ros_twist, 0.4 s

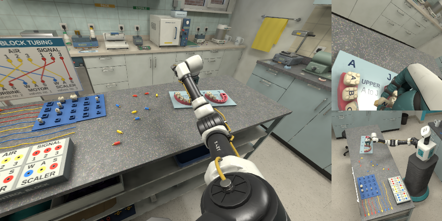R 474 -698 982, -7 -5 -100, 55 -84 0, 3, tips 15 33 124, 17 57 125, 7 45 63, -10 43 56, -22 42 50. Base. Head -46 35. Camera 99 -69 1385, 51 -58 -63, -71 -70 6

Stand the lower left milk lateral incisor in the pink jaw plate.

twist: {linear: {x: -0.165, y: -0.176, z: -0.010}, angular: {x: -0.01, y: 0.01, z: -0.26}}
gripper: {position: 0.000}
thumb: {thumb_x: 0.000, thumb_y: 0.000, thumb_z: 0.000}
index: {index_x: 0.000, index_y: 0.000, index_z: 0.000}
middle: {middle_x: 0.000, middle_y: 0.000, middle_z: 0.000}
ring: {ring_x: 0.000, ring_y: 0.000, ring_z: 0.000}
little: {little_x: 0.000, little_y: 0.000, little_z: 0.000}
cmd_vel: {linear: {x: 0.000, y: 0.000}, angular: {z: 0.000}}
head: {pan: 0.00, tilt: 0.00}
